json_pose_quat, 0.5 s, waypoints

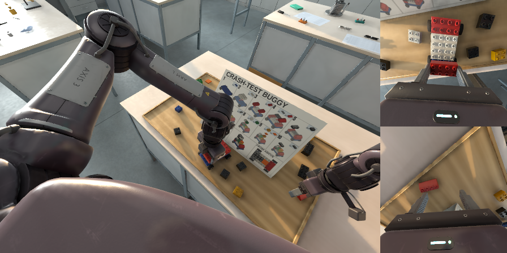R 382 -320 92, 0 1 -100, -56 83 0, 80. L 396 48 90, 0 0 -100, -62 -79 0, 63. Base. Head 21 55. Camera 123 23 684, 53 20 -83, 36 -93 0
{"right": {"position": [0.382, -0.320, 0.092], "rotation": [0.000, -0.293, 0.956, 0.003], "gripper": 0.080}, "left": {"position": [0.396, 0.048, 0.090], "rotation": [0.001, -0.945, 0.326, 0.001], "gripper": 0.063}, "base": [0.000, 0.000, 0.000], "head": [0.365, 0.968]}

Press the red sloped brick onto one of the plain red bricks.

{"right": {"position": [0.404, -0.365, 0.071], "rotation": [0.003, -0.381, 0.925, -0.001]}, "left": {"position": [0.396, 0.049, 0.088], "rotation": [0.000, -0.944, 0.330, 0.000], "gripper": 0.051}, "head": [0.364, 0.967]}
